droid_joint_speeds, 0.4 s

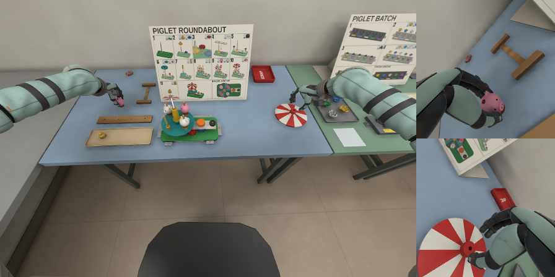R joints 58 68 -46 78 93 -57 13, 636 -364 70, 3 -4 -100, 93 37 1, 37, tips 12 15 104, 20 64 105, 5 64 105. L joints 74 69 -73 71 81 -50 51, 663 407 55, 0 4 -100, -99 -12 0, 28, tips 13 -18 105, 20 -59 105, 6 -59 106. Torso joints 192. Base. Head 1 46. Camera 171 1 517, 54 1 -84, 2 -100 0

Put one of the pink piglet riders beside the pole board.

[0.00, 0.00, 0.00, 0.00, 0.00, 0.00, 0.00, 0.54, 0.000, 0.000, 0.000, 0.000, 0.000, 0.000, 0.000, 0.000, 0.000, -0.01, -0.01, 0.00, -0.03, 0.01, 0.01, -0.03, 0.83, 0.000, 0.000, 0.000, 0.000, 0.000, 0.000, 0.000, 0.000, 0.000, 0.000, 0.000, 0.000, 0.000, 0.00, 0.00]
